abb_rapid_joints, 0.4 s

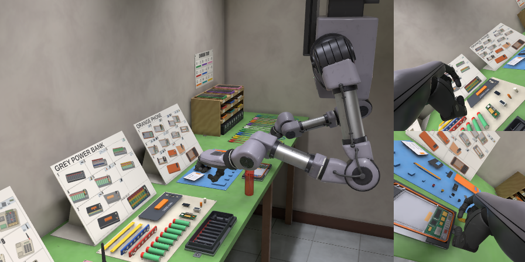R joints -36 21 110 -6 -42 40, 280 -395 36, 0 0 -100, 95 -32 0, 10, tips 15 29 108, 22 64 109, 5 44 74, -11 40 66, -27 38 59. L joints -21 15 129 36 -42 -22, 428 230 203, 45 -21 -87, -79 36 -50, 10, tips 16 -29 108, 22 -64 110, 5 -43 74, -11 -40 66, -27 -37 59. Torso joints 682. Base. Camera 144 1484 758, 23 -93 -30, -97 -23 -2
T_ROB_R: MoveAbsJ [-36.0,21.2,110.2,-6.0,-41.6,39.9], vmax, fine, tool0;
T_ROB_R: g_MoveTo 9.5;
T_ROB_R: Set_thumb [15.1,29.1,108.1];
T_ROB_R: Set_index [22.4,63.7,109.5];
T_ROB_R: Set_middle [5.0,43.7,73.9];
T_ROB_R: Set_ring [-11.3,40.0,65.7];
T_ROB_R: Set_little [-27.0,37.6,59.5];
T_ROB_L: MoveAbsJ [-21.4,14.9,129.2,35.6,-42.2,-21.9], vmax, fine, tool0;
T_ROB_L: g_MoveTo 10.3;
T_ROB_L: Set_thumb [15.5,-28.6,108.2];
T_ROB_L: Set_index [22.5,-64.4,109.7];
T_ROB_L: Set_middle [5.0,-43.5,74.3];
T_ROB_L: Set_ring [-11.3,-40.3,65.5];
T_ROB_L: Set_little [-27.0,-37.4,59.3];
Set_torso [682.4];
Set_base [0.0,0.0,0.0];

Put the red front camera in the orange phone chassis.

T_ROB_R: MoveAbsJ [-29.2,15.0,111.3,-6.0,-48.7,32.9], vmax, fine, tool0;
T_ROB_R: g_MoveTo 4.6;
T_ROB_R: Set_thumb [15.8,32.3,107.6];
T_ROB_R: Set_index [22.3,60.9,109.0];
T_ROB_R: Set_middle [5.0,43.9,73.2];
T_ROB_R: Set_ring [-11.4,39.7,65.5];
T_ROB_R: Set_little [-27.1,37.6,59.6];
T_ROB_L: MoveAbsJ [-21.4,15.0,129.2,35.6,-42.2,-21.8], vmax, fine, tool0;
T_ROB_L: g_MoveTo 10.6;
T_ROB_L: Set_thumb [15.4,-27.9,108.4];
T_ROB_L: Set_index [22.7,-64.5,109.7];
T_ROB_L: Set_middle [5.0,-43.5,74.4];
T_ROB_L: Set_ring [-11.5,-40.3,65.2];
T_ROB_L: Set_little [-27.5,-38.2,58.9];
Set_base [-0.2,-0.1,0.0];
